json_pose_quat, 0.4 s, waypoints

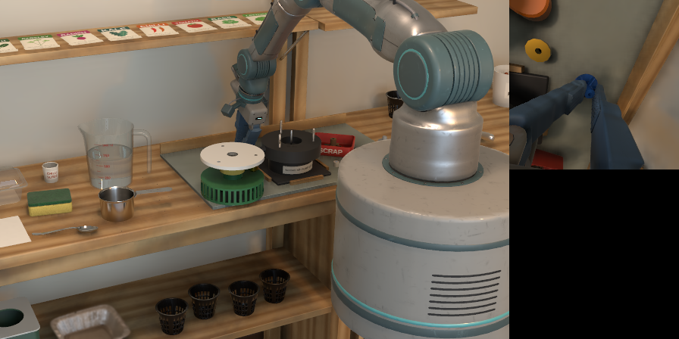R 760 235 40, 30 10 -95, 90 29 31, 14. Base. Camera -1252 515 867, 90 -14 -41, -15 -99 2
{"arm": {"position": [0.760, 0.235, 0.040], "rotation": [0.093, 0.583, 0.797, 0.129], "gripper": 0.014}, "base": [0.000, 0.000, 0.000]}

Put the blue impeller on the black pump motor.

{"arm": {"position": [0.760, 0.235, 0.048], "gripper": 0.009}}
